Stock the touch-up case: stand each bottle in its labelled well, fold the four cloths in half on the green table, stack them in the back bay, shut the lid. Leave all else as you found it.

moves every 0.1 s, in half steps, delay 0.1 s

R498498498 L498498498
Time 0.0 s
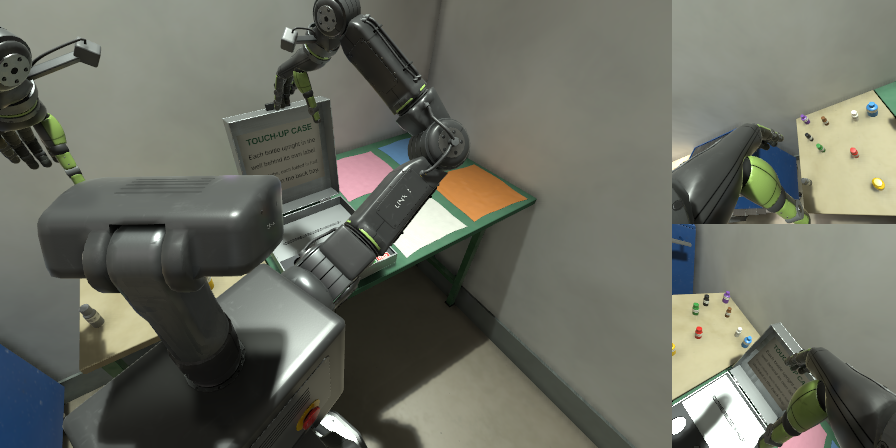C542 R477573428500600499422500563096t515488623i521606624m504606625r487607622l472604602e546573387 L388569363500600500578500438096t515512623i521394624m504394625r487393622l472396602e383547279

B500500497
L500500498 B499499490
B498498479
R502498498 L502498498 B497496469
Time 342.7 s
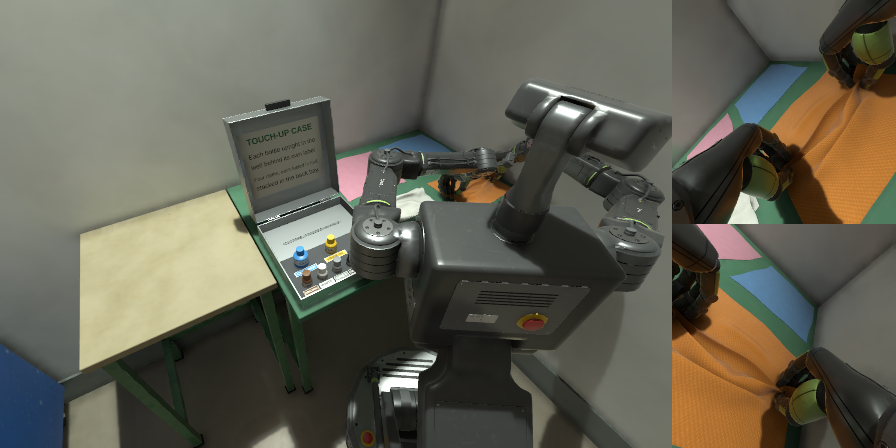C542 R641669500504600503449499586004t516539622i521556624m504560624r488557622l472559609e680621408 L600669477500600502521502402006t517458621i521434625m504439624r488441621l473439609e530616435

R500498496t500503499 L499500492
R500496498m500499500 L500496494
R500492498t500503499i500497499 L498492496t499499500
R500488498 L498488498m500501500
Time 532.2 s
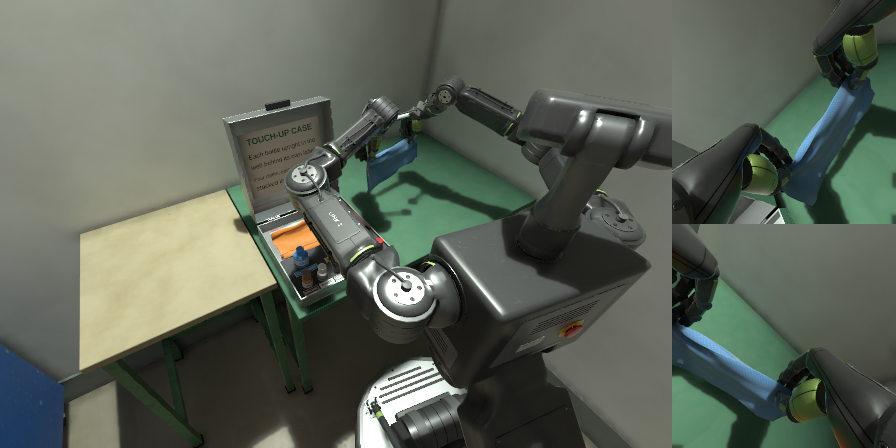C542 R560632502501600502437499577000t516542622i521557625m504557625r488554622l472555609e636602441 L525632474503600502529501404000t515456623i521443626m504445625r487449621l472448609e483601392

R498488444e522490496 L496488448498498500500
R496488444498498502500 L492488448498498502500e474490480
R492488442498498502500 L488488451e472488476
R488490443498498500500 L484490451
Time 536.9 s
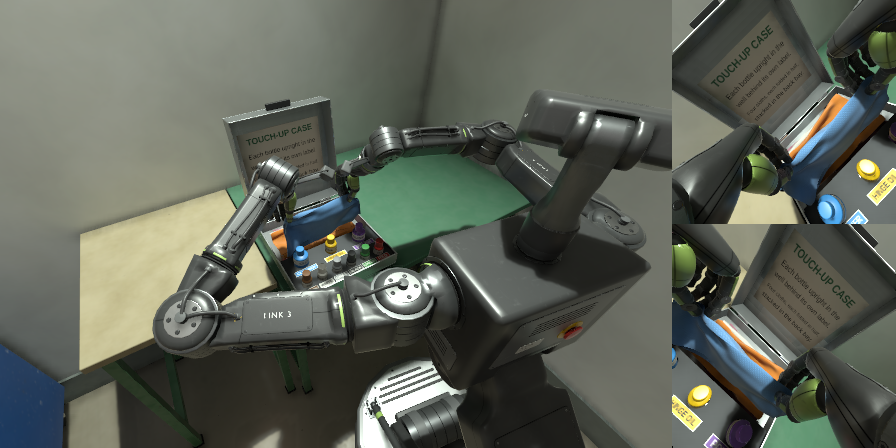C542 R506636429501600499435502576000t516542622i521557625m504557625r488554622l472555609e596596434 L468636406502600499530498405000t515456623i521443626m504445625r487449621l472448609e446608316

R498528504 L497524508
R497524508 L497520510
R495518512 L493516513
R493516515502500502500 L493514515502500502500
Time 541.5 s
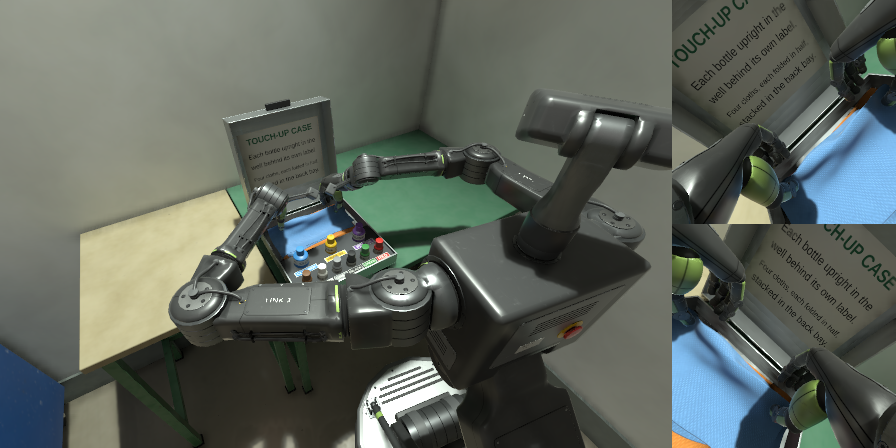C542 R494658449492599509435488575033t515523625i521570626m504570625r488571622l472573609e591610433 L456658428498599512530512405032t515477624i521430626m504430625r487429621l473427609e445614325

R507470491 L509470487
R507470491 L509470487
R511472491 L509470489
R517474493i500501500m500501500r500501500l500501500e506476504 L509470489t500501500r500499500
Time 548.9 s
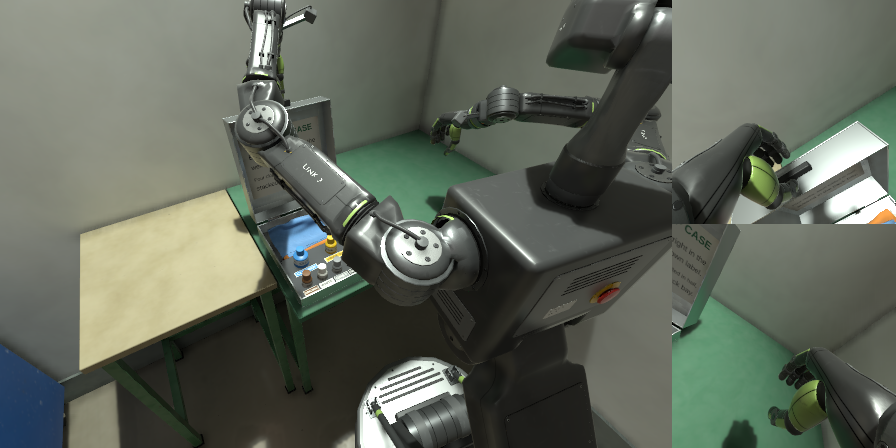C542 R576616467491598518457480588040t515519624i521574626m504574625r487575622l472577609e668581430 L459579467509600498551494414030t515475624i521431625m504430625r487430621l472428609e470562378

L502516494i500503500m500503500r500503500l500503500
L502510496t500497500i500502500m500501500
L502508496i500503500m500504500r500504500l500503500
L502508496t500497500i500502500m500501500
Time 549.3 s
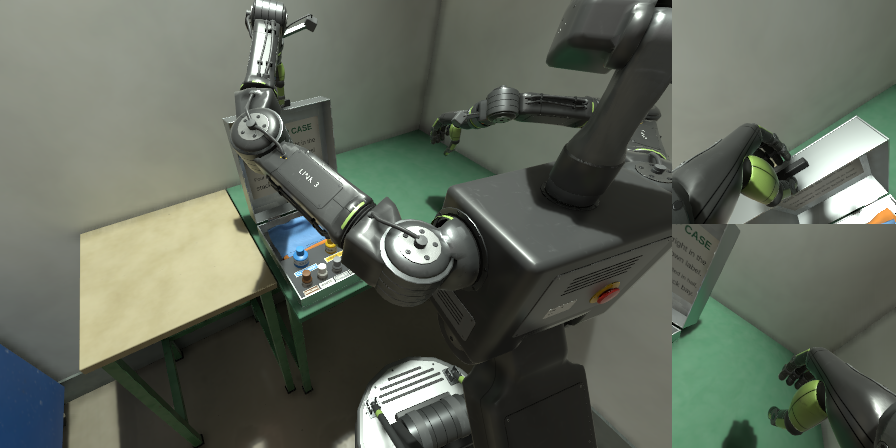C542 R576616467491598518457480588040t515519624i521574626m504574625r487575622l472577609e668581430 L459582466509600498551494414024t515472624i521434625m504433625r487433621l472431609e468565377

L502506496t500499500m500503500
L502502496t500497500i500502500m500501500
Lt500501500i500501500m501500500
Lm500501500
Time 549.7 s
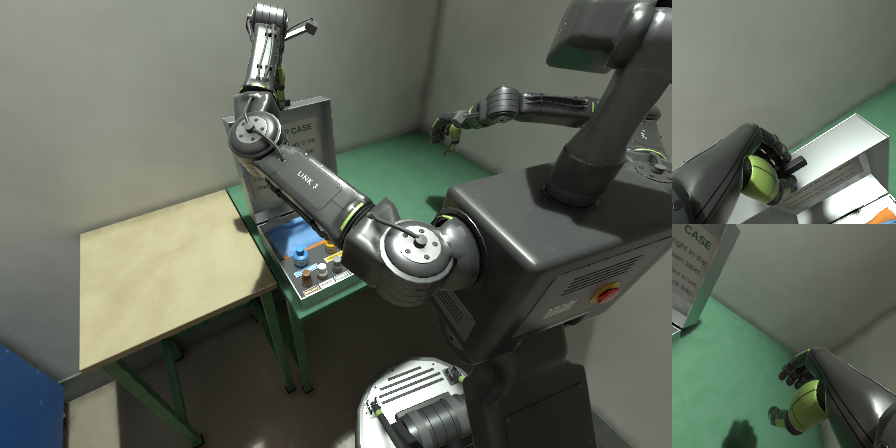C542 R576616467491598518457480588040t515519624i521574626m504574625r487575622l472577609e668581430 L459584466509600498551494414019t515470624i521436625m504435625r487435621l472433609e467566377

Lt500501500i500499500
Lt500497500i500503500m500504500r500503500l500504500
Lt500496499i500503499m500500499
Lt501489497i500507498m500502499
Lt501482494i500509497m500504498
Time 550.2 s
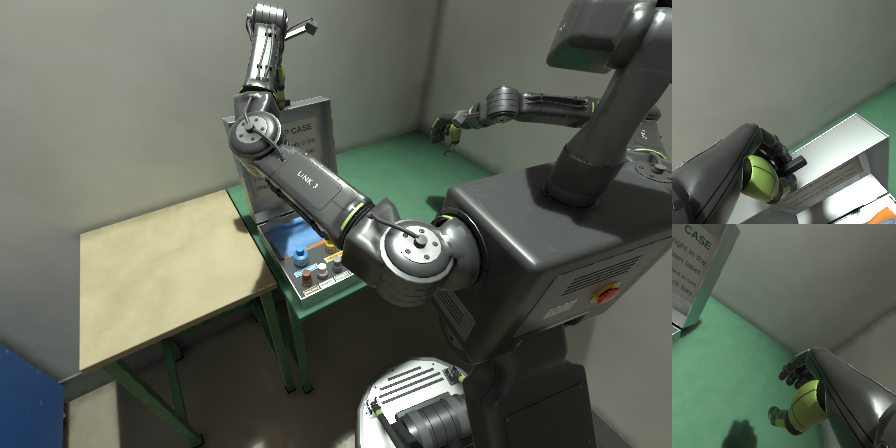C542 R576616467491598518457480588040t515519624i521574626m504574625r487575622l472577609e668581430 L459584466509600498551494414015t515468624i521439625m504437625r487438621l472436609e467566377

Lt501483495i500509498
L500498498t501487495r500504500l500504500
Li499508498m500502500r500505500l500505500
Lt501487496i499509497m500503500r500505500
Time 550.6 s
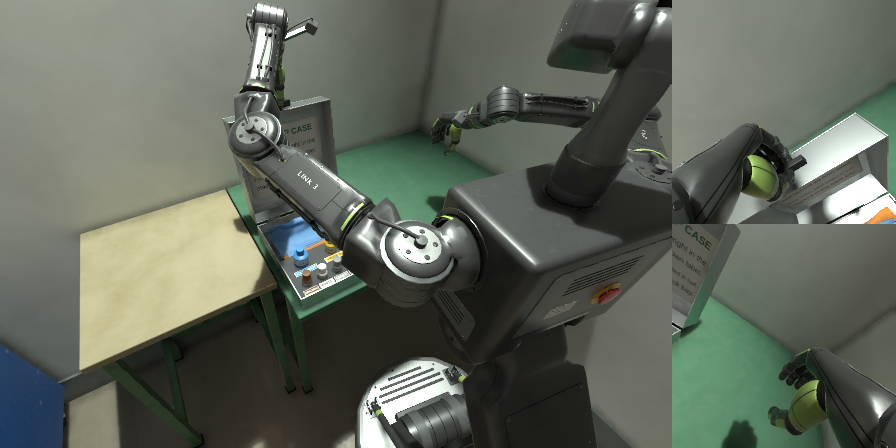C542 R576616466491598518457480588040t515519624i521574626m504574625r487575622l472577609e668581430 L459584466509600498551494414006t516462622i521442625m504440624r487440621l472438609e467566377

Lr500502499
Lt502485495r500503499l500501500
Lt502484494i500509497m500503499l500502500
Lr501502499
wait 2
L504498494502500502500
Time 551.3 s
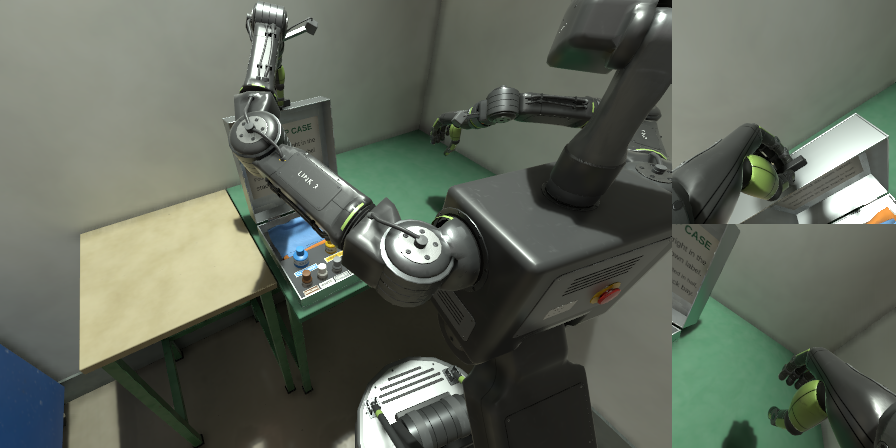C542 R576616467491598518457480588040t515519624i521574626m504574625r487575622l472577609e668581430 L459583466509600498551494414005t516462623i522442625m504442624r488442621l472443609e467566377

L507498487
L509498483504500502500
L510498479504500504500
L512496479504498504500
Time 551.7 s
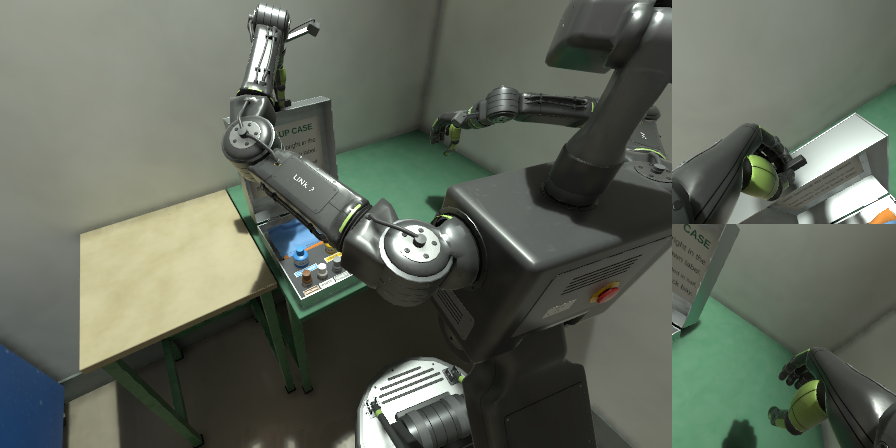C542 R576616467491598518457480588040t515519624i521574626m504574625r487575622l472577609e668581430 L460583464508600501551497414005t516461623i522442625m504441624r488441621l472443609e465567374

L512498477504498502500
L514498475506500504500e482502475
L514498473506500504500t501486495i499511496r500502499
L516498471506500504500
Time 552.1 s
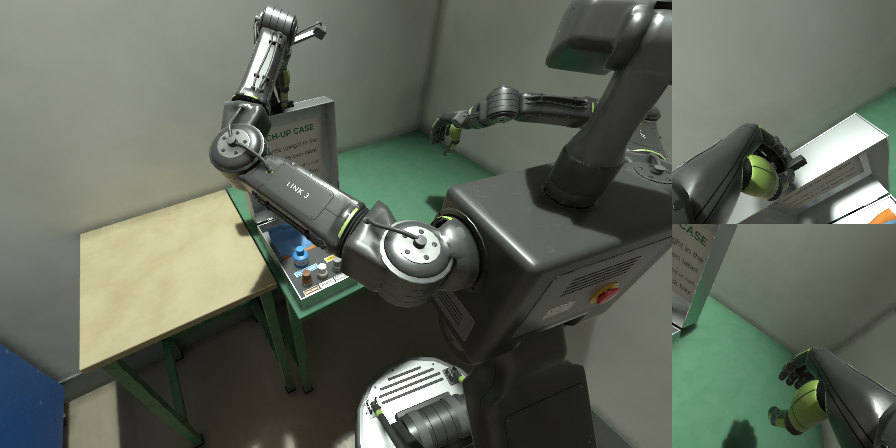C542 R576617467491598518457480588040t515519624i521574626m504574625r487575622l472577609e668581430 L463582460505600506551503414005t516461623i522442625m504441624r488441622l472443609e461568369

L516498471506500504500
L516498473506500504500
L516500473504500504500
L516500471504500504500
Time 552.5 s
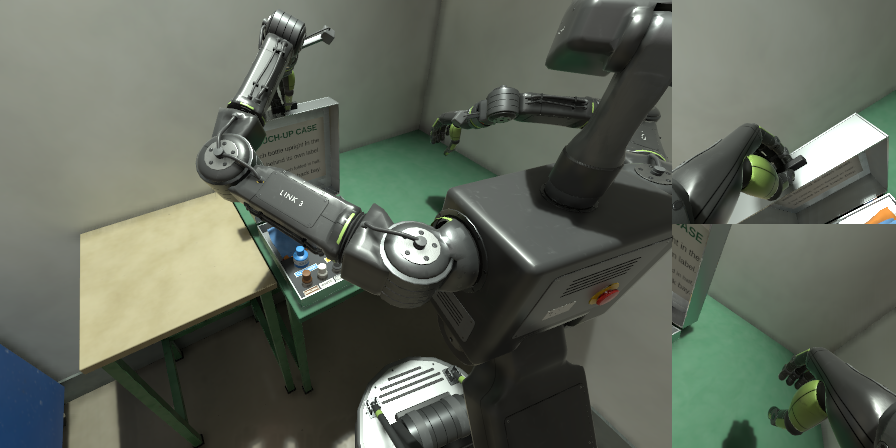C542 R576616467491598518457480588040t515519624i521574626m504574625r487575622l472577609e668581430 L466581455502599511551509414005t516462623i522442625m504441624r488441621l472443609e457570364

L516500471506500504500
L514502471506500506500
L514502471506500506500
L514502471506500504500m501504498r500501500
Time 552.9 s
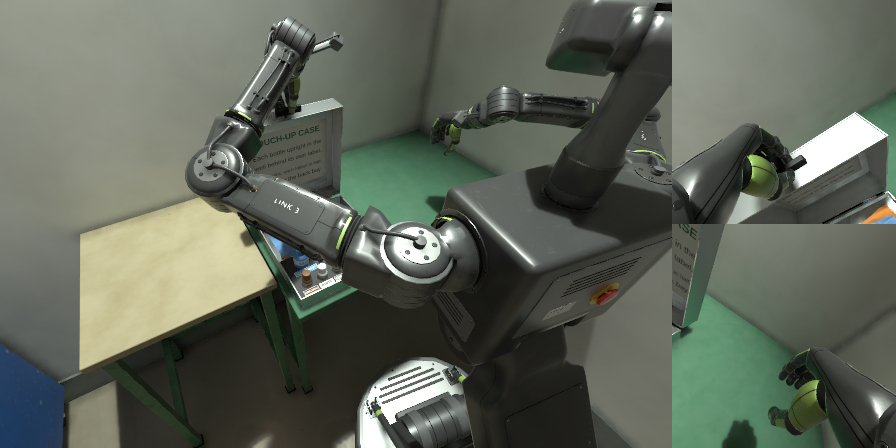C542 R576616467491598518457480588040t515519624i521574626m504574625r487575622l472577609e668581430 L469581449498599516550515415005t516462623i522442625m504441624r488441621l472443609e454571358

L514504471506500504500
L514504471506498504500
L514504471506498504500
L514506473506500504500
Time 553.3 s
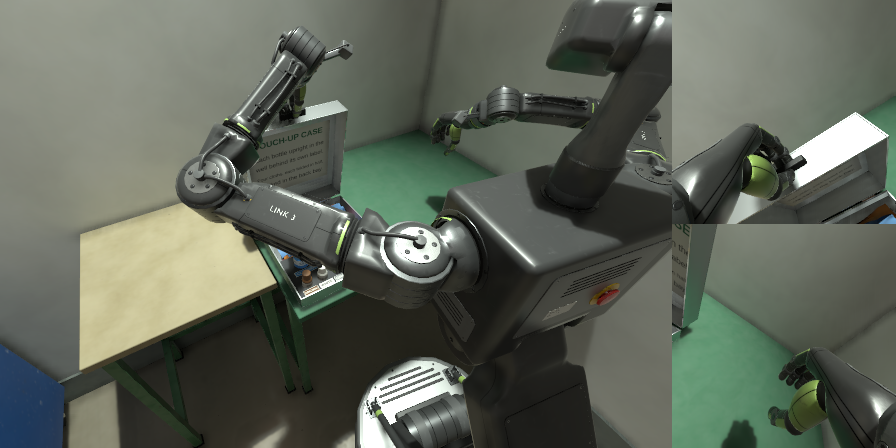C542 R576616467491598518457480588040t515519624i521574626m504574625r487575622l472577609e668581430 L472581444495597522550522416005t516462623i522442625m505441624r488440622l472443609e451573354

L514506473506500504500
L514506471504500504500
L514508471504500504500
L514508473506500504500e492502477
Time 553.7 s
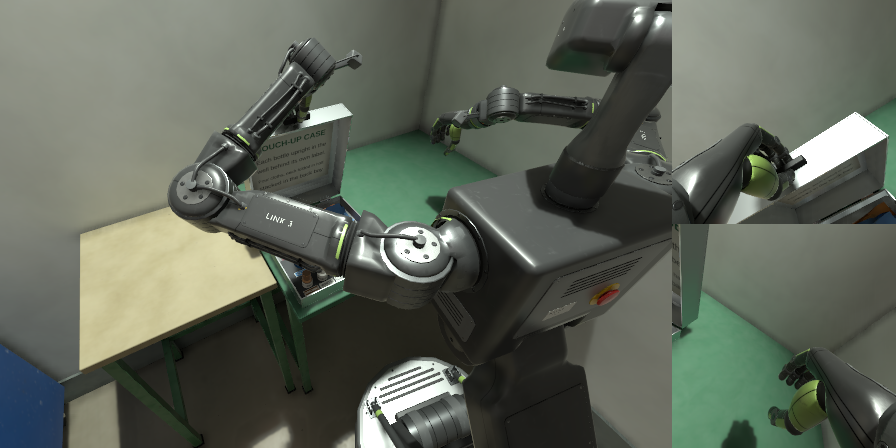C542 R576616467491598518457480588040t515519624i521574626m504574625r487575622l472577609e668581430 L476582438492596527549527417005t516462623i522442625m505441624r488441622l472443609e450574349

L512508473506500504500
L512508475506500506500
L510508477504498504500
L507506483
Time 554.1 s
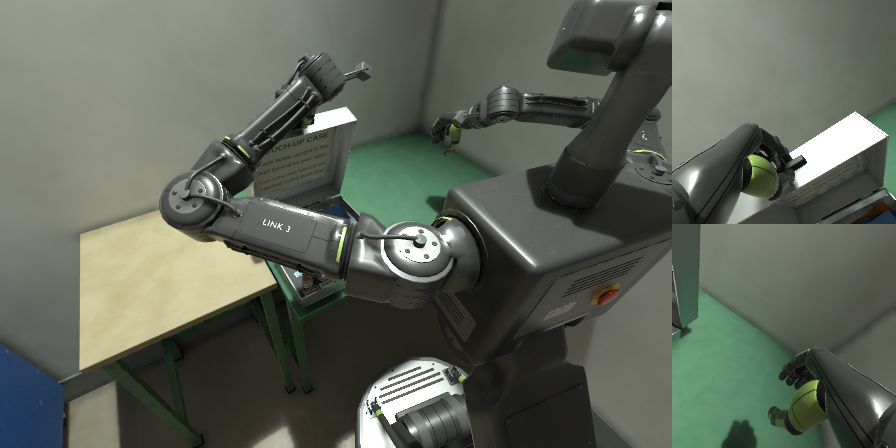C542 R576616467491598518457480588040t515519624i521574626m504574625r487575622l472577609e668581430 L479583434489594533548534419005t516462623i522442625m505441624r488441622l472443609e448575345

L501504492500500500500
hold
hold
hold
L496502500 B499500500
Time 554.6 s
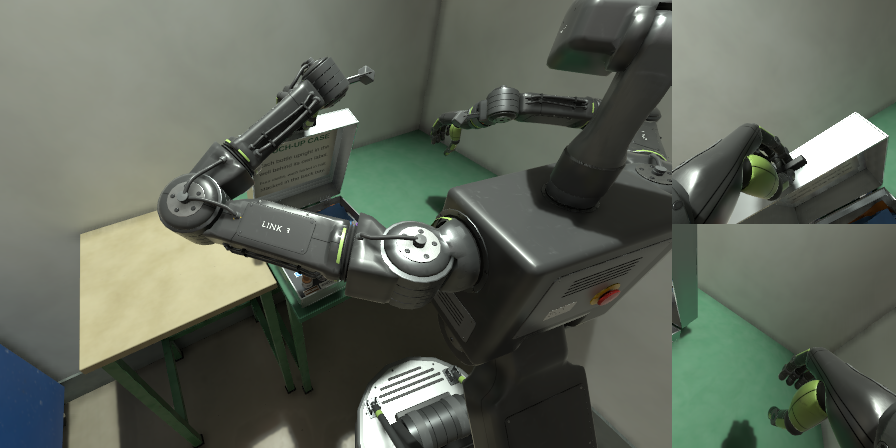C542 R576616467491598518457480588040t515519624i521574626m504574625r487575622l472577609e668581430 L479583432489593534548535419005t516462623i522442625m505441624r488441622l472443609e448575344

L496502504 B498500500
L496504506 B496500501
L497504508t502485494 B495500501
L495502508 B494500500
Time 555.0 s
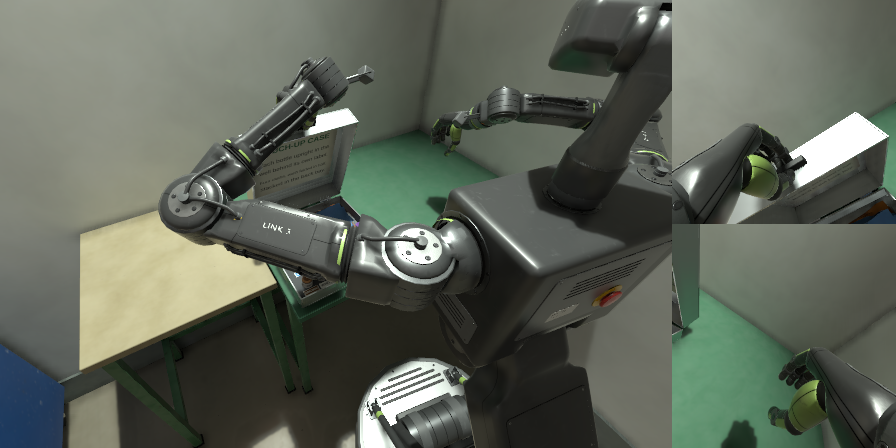C542 R576616465491598518457480588040t515519624i521574626m504574625r487575622l472577609e668581430 L479583433489593534548535419005t516462623i522442625m505441624r488441622l472443609e448575343

L495502512 B494501500
L495502514 B493501501
L493504519 B491500502
L494502521 B490500502
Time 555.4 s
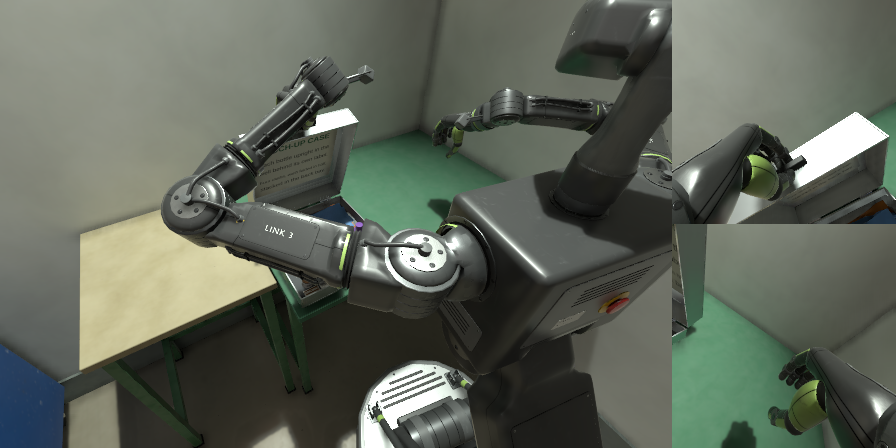C542 R576616463491598518457480588040t515519624i521574626m504574625r487575622l472577609e668581427 L479583433489594533548535419005t516462623i522442625m505441624r488441622l472443609e450575343

L494502521498500500500 B489500501
L494504523 B489501501
L494502525 B488501501
L492502527500502500500 B487500502
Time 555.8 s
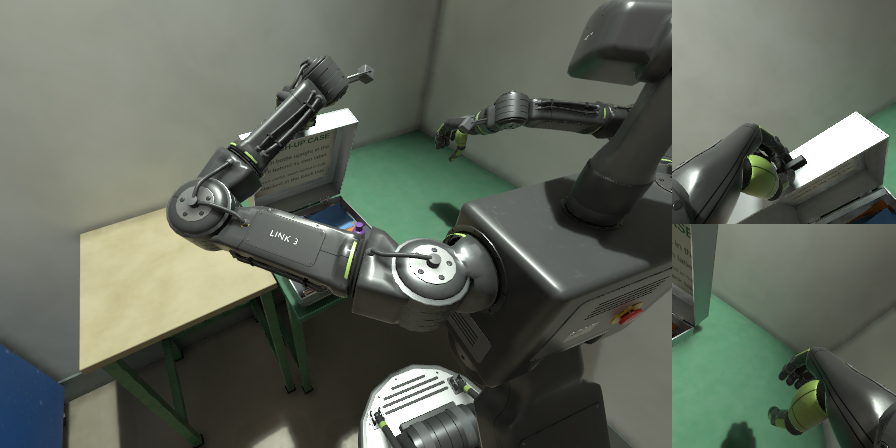C542 R578616458491598518457480588040t515519624i521574626m504574625r487575622l472577609e669581423 L479583433488594533548534419005t516462623i522442625m505441624r488441622l472443609e452575341

L492502529 B486500502
L492504529 B485501502
L492504531 B485501502
L492504531e510492521 B485500502
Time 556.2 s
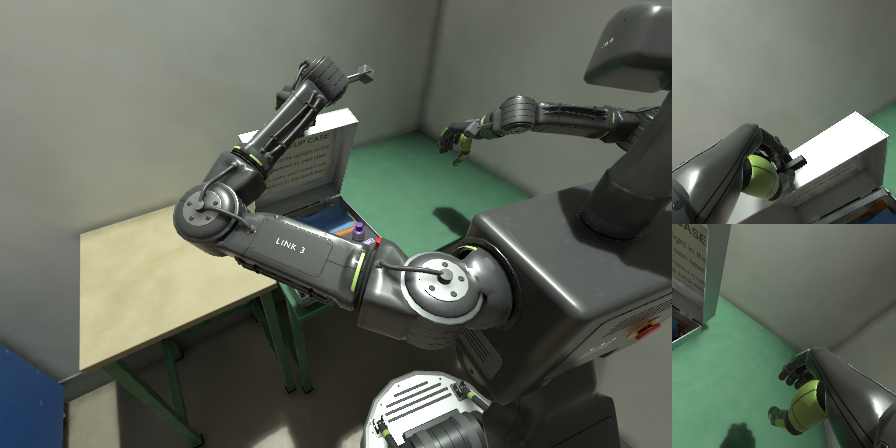C542 R579616452491598518456480588040t515519624i521574626m504574625r487575622l472577609e671581418 L479583433489594533548534419005t516462623i522442625m505441624r488441622l472443609e455575338

R500498498 L490502533e510494521 B484500502
L493502535500502500500e510502523 B484501502
L493504535e510504523 B484501502
L491504535e512498525 B483501502
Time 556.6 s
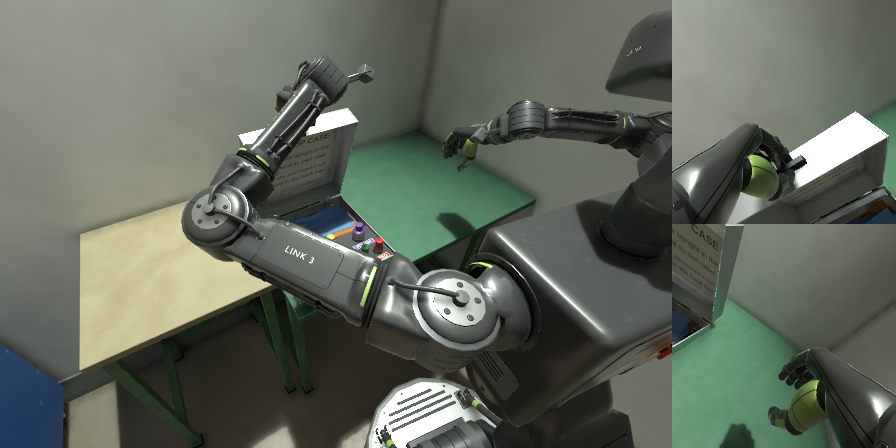C542 R580616445491598518455480587040t515519624i521574626m504574625r487575622l472577609e672581412 L479583433489594533548534419005t516462623i522442625m505441624r488441622l472443609e459575335

L491504535 B483501502
L493504535 B483500502
L493504535 B483500502
L493504535 B483501502
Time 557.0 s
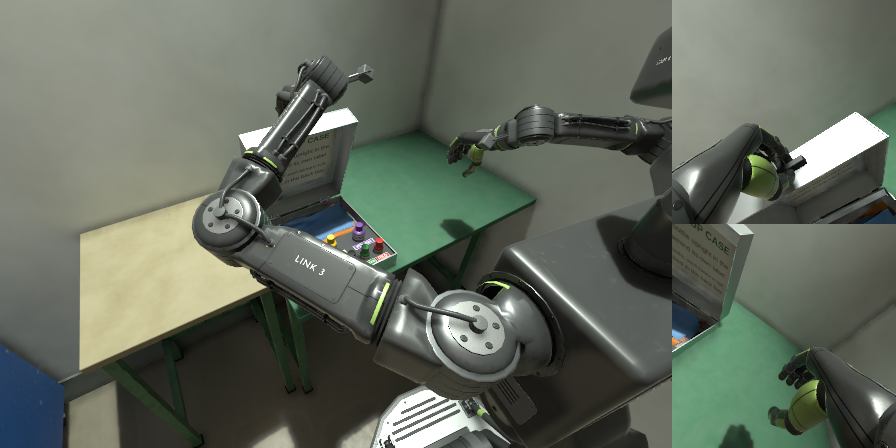C542 R582616438491598518455480587040t515519624i521574626m504574625r487575622l472577609e674581405 L479583433489594533548534420005t516462623i522442625m505441624r488441622l472443609e464574333

L493504535500502500500 B484501502
L492504533 B484501502
L492504533 B484500502
L492504533i499511495m500503499 B485500502
